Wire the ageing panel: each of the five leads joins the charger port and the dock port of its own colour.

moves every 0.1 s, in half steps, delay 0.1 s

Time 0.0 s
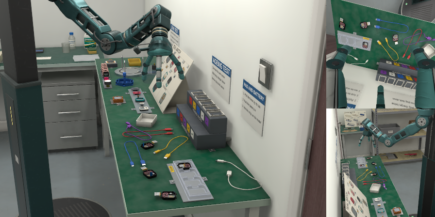C520 R496615633506600493510506599148t500416653i573542653m427542653e444591683

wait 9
Rt500501500i499499500m501499500
Rt500504500i494496501m506496501
Rt500513504i480489506m520489506
Rt500514504i480489505m520489505
Rt500514503i480489504m520489504
Ri480489502m520489502
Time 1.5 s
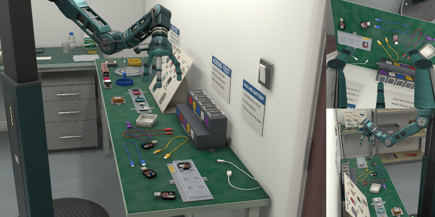C520 R496615633506600493510506599122t500426656i558534657m442534657e444591683

Rt500506500i480489500m520489500
Rt500507500i480489499m517490499
Rt500508499i481489497m512493498
Rt500510498i481489495m508495497
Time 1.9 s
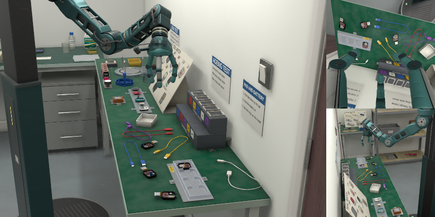C520 R496615633506600493510506599080t500437656i535520658m464521658e444591683

Rt500510497i481489494m506496497
Rt500511497i482490493m505497497
Ri483490491m504497497
Rt500504499i494496500
